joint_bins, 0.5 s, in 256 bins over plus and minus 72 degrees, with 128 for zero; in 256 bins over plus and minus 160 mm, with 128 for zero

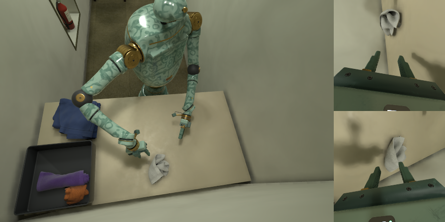R joints 23 81 -42 101 91 -48 -117, 445 -462 151, 45 16 -88, 47 80 38, 50. L joints 33 -7 -56 61 40 -19 -112, 503 -195 102, 52 -77 -37, -5 40 -91, 50. Torso joints 414. Base. Camera 605 -551 1186, -26 34 -90, 66 75 10

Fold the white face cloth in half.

140 111 125 124 119 98 178 116 128 128 128 128 128 128 128 115 128 128 128 128
